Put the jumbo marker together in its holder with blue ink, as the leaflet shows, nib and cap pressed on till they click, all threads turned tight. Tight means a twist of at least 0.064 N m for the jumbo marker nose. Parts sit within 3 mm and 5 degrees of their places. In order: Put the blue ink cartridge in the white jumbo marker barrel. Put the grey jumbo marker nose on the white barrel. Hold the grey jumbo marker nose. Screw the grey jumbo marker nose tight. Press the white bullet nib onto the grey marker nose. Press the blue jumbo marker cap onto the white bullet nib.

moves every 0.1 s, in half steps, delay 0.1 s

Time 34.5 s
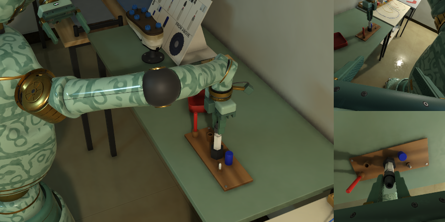C538 R536726515501600501538501407024e494646460 L420677576552555435424495435110e340685645

R500506498
R500506498
R500506500
R500498500
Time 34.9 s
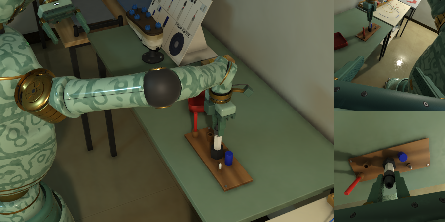C538 R536727515501600501538501407024e494647460 L420676576552555435424495435110e340685645

hold
hold
hold
hold
hold
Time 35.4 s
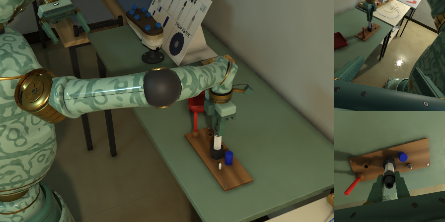C538 R536727515500600501538501407024e494647460 L420676576552555435424495435110e340685645

R498500498500524500500
R498500498500554500500
R498502498500580500500
R498502498498596500500
